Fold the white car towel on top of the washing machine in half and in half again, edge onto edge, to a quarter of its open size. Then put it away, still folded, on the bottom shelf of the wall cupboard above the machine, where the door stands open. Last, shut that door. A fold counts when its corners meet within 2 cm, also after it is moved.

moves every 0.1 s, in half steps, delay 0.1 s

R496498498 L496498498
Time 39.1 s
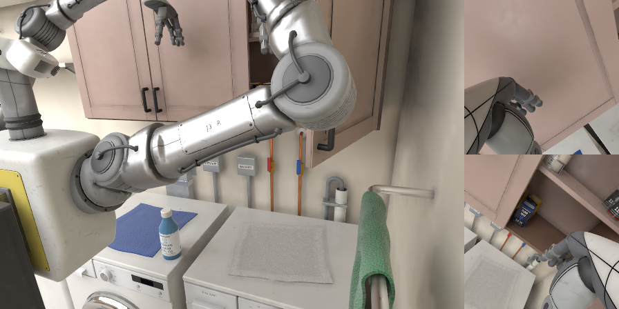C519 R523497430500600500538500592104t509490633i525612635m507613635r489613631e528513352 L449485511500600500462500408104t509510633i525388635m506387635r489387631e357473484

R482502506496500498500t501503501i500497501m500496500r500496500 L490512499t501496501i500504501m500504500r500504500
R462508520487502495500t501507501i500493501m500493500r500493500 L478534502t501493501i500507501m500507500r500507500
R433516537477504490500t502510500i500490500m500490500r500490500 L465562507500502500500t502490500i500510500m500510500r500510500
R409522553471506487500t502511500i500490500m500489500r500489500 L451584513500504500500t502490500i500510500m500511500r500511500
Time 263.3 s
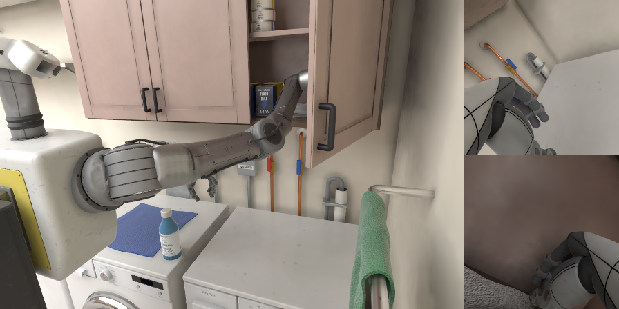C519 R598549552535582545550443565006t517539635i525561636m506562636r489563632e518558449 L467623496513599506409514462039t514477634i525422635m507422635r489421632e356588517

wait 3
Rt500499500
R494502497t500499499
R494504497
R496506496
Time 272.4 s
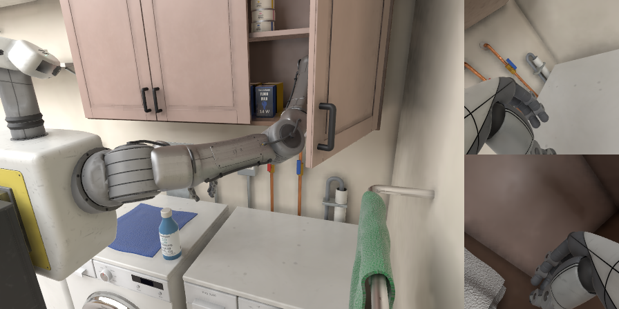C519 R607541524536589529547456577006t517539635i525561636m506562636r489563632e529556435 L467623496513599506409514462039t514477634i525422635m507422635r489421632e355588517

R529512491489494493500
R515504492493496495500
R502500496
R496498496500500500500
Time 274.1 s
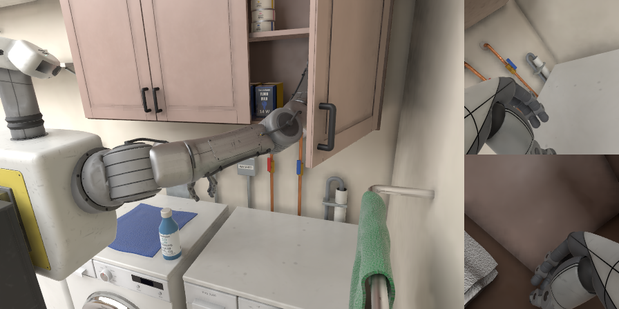C519 R613544523538589524542461582006t517539635i525561636m506562636r489563632e528549437 L467623496513599506409514462039t514477634i525422635m507422635r489421632e355588517

R496498502486482477500
R496500502483480473500
R498500502483478473500
R498500502483478473500
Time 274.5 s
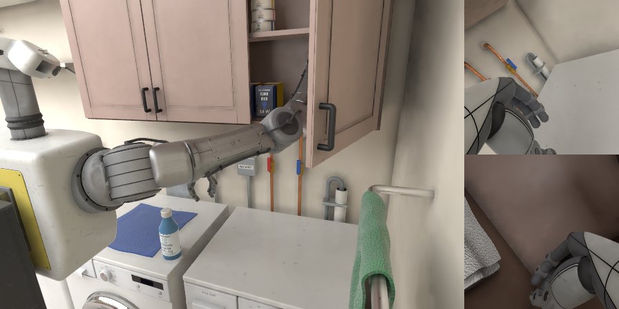C519 R614544524549585520526464590006t517539635i525561636m506562636r489563632e528549436 L467623496513599506409514462039t514477634i525422635m507422635r489421632e355588517

R498500502483478473500
R498500502483478473500
R500500502483478473500
R498500502483478473500
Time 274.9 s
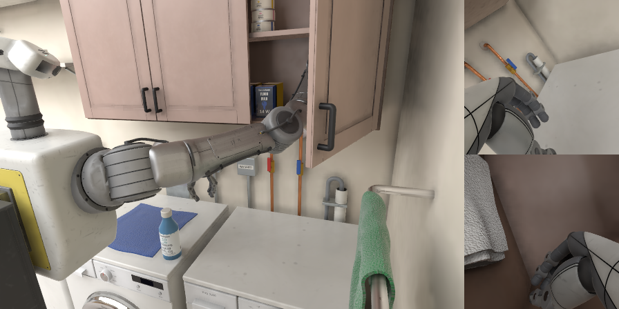C519 R615544525561577519505472596006t517539635i525561636m506562636r489563632e528548436 L467623496513599506409514462039t514477634i525422635m507422635r489421632e355588517

R498500502483478473500
R498500502485478473500
R498500500485478473500
R498500500483480473500
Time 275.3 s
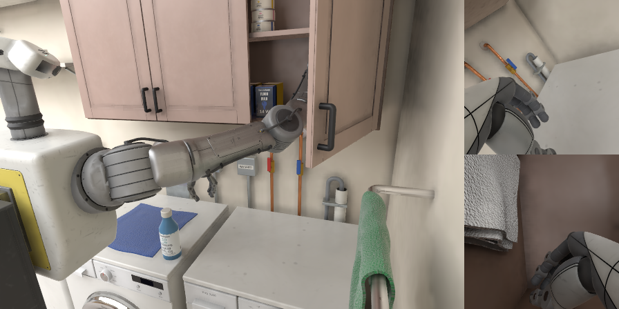C519 R617544526572566521486484598006t517539635i525561636m506562636r489563632e528547436 L467623496513599506409514462039t514477634i525422635m507422635r489421632e355588517

R498500502483480473500
R498500502486480475500
R496500500488484481500
R496500496491490489500
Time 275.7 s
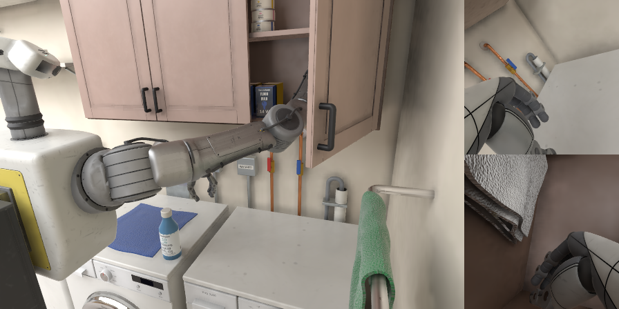C519 R618545528580555526470499595006t517539635i525561636m506562636r489563632e528547435 L467623496513599506409514462039t514477634i525422635m507422635r489421632e355588517

R494498497495496494500
hold
hold
hold
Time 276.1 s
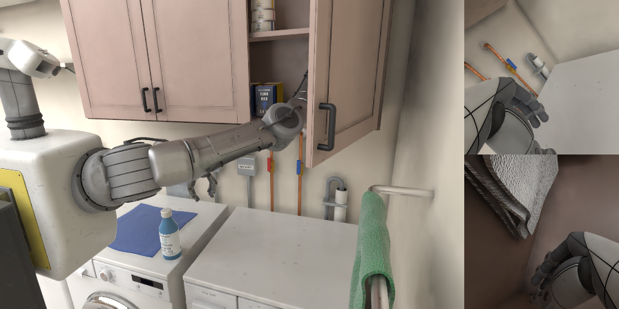C519 R619544528582551527466505594006t517539635i525561636m506562636r489563632e528546436 L467623496513599506409514462039t514477634i525422635m507422635r489421632e355588517

hold
hold
R491498495
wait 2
R493498495
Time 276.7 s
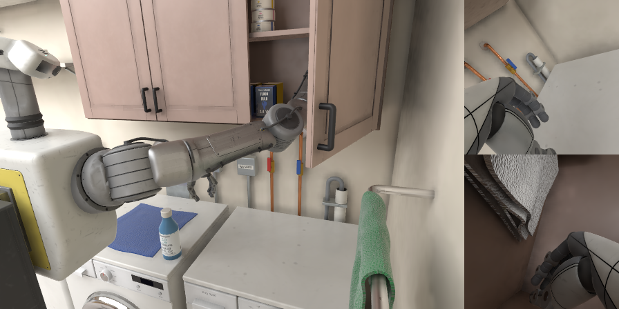C519 R618545528581551527466505594006t517539635i525561636m506562636r489563632e528546435 L467623496513599506409514462039t514477634i525422635m507422635r489421632e355588517

hold
R494498497500498498500
R492494501501494492500
R490494503500490484500
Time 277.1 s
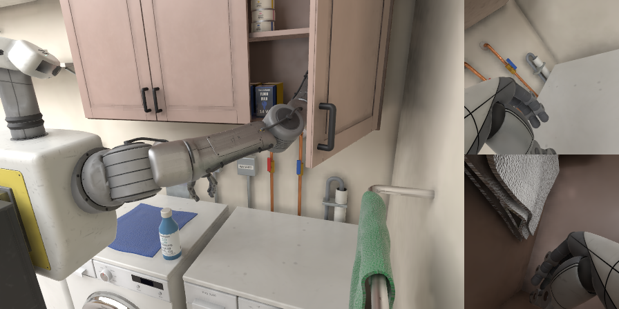C519 R618545528582551528465505594006t517539635i525561636m506562636r489563632e528547435 L467623496513599506409514462039t514477634i525422635m507422635r489421632e355588517

R491494507500486476500
R491492509497482470500
R491490511497480468500
R491492511499478468500
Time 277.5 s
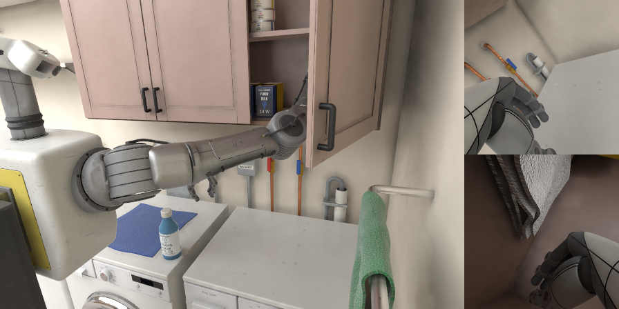C519 R618543530586536536457513589006t517539635i525561636m506562636r489563632e530551432 L467623496513599506409514462039t514477634i525422635m507422635r489421632e355588517

R491492511499478468500
R491492511499480468500
R493492509499484474500
R493494507500488480500
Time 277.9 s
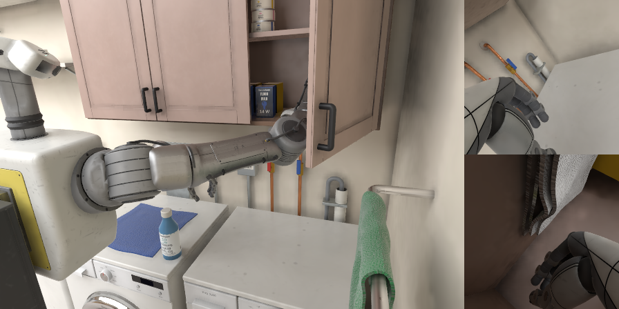C519 R617541534586517548449524582006t517539635i525561636m506562636r489563632e532554429 L467623496513599506409514462039t514477634i525422635m507422635r489421632e355588517

hold
R494496499500498496500
hold
hold
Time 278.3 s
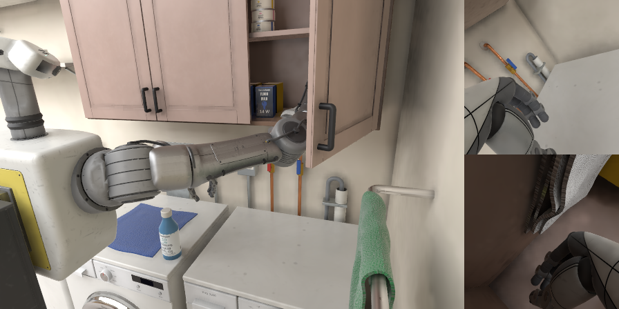C519 R617540535585512552447528580006t517539635i525561636m506562636r489563632e532555429 L467623496513599506409514462039t514477634i525422635m507422635r489421632e355588517

R490490497505502506500
R484480498509504513500
R478470498514508523500
R476462498517512529500
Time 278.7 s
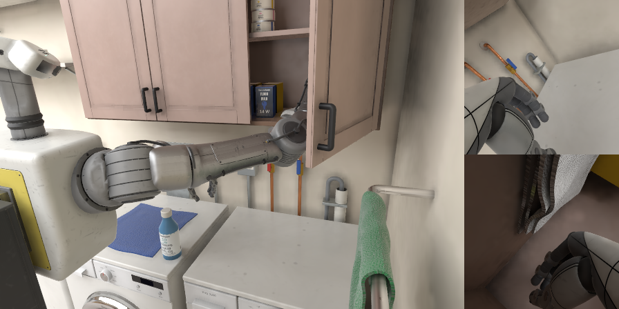C519 R616539535585515551447521582006t517539635i525561636m506562636r489563632e532555429 L467623496513599506409514462039t514477634i525422635m507422635r489421632e355588517

R472458501519514530500
R470460501519512530500
R466466503519512530500
R460472506519512530500
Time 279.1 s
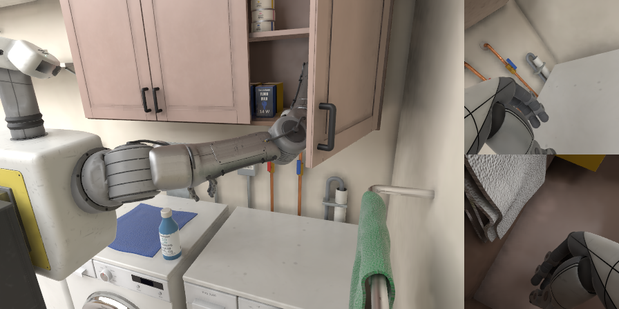C519 R611531535584528546453499588006t517539635i525561636m506562636r489563632e531554430 L467623496513599506409514462039t514477634i525422635m507422635r489421632e355588517

R451482511519514532500
R445490513519514532500
R439496518521512530500
R437496518521512530500
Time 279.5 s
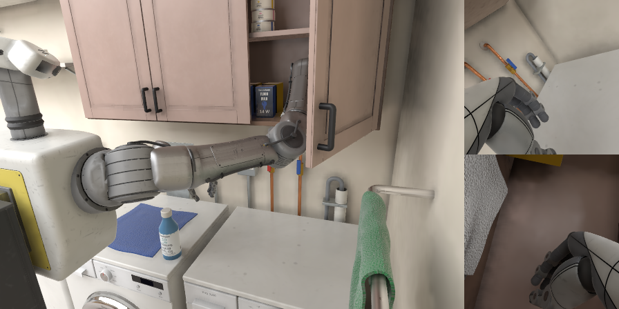C519 R602529538581541542464478591006t517539635i525561636m506562636r489563632e530557433 L467623496513599506409514462039t514477634i525422635m507422635r489421632e355588517

R439496514519514530500
R438494508519514532500
R435496494519512530500
R434498480519512530500
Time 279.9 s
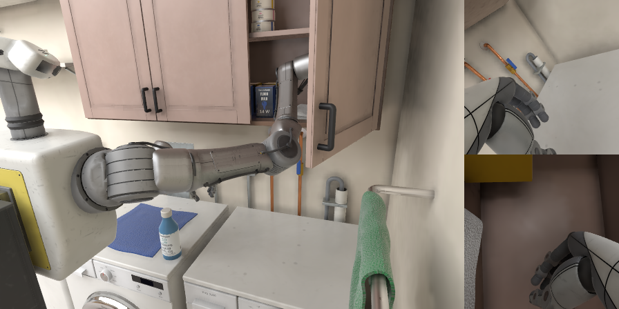C519 R590529540574553542479459589006t517539635i525561636m506562636r489563632e527564436 L467623496513599506409514462039t514477634i525422635m507422635r489421632e355588517

R436496464519514530500
R437498452519514532500
R436498438519512532500
R433498432519512532500
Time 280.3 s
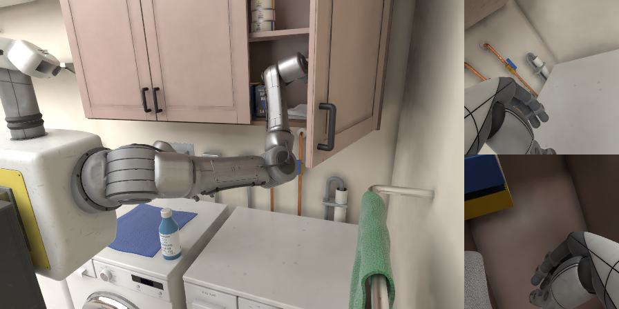C519 R577530533565562543498444583006t517539635i525561636m506562636r489563632e525575436 L467623496513599506409514462039t514477634i525422635m507422635r489421632e356588517

R433498430517514532500
R431500430517514532500
R431500430517512531500
R431500430517512531500
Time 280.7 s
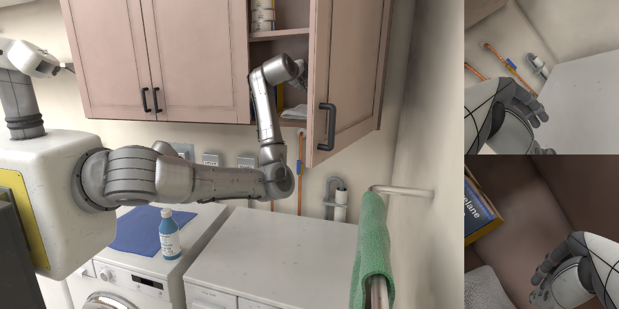C519 R563530519554569547519435573006t517539635i525561636m506562636r489563632e523585435 L467623496513599506409514462039t514477634i525422635m507422635r489421632e356588517

R435500430517512531500
R437498434517512531500
R449500449512510525500
R460498464508508517500
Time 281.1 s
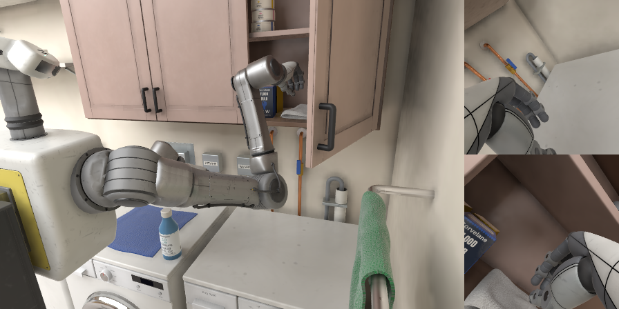C519 R551531505543573553539432562006t517539635i525561636m506562636r489563632e518593436 L467623496512599506409514462039t514477634i525422635m507422635r489421632e356588517

R476498480
R489498491500500504500
hold
R498498498498500500500
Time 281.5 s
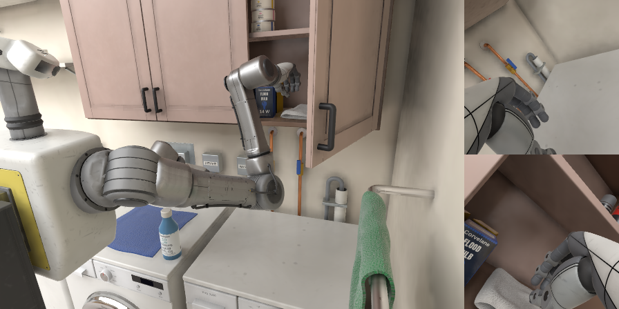C519 R547531502540574554544433559006t517539635i525561636m506562636r489563632e516594438 L467623496513599506409514462039t514477634i525422635m507422635r489421632e356588517

hold
R496498496500500498500
R497504488508498495500
R500512476513494491500
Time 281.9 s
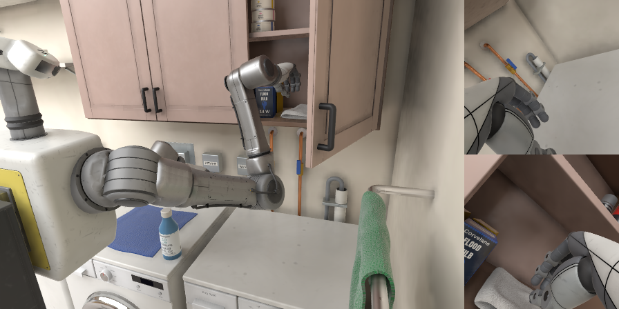C519 R547531502541574554544432559006t517539635i525561636m506562636r489563632e516594438 L467623496513599506409514462039t514477634i525422635m507422635r489421632e356588517

R503522464521492486500
R506530453529490483500
R507534449532488481500
R507534447532488481500
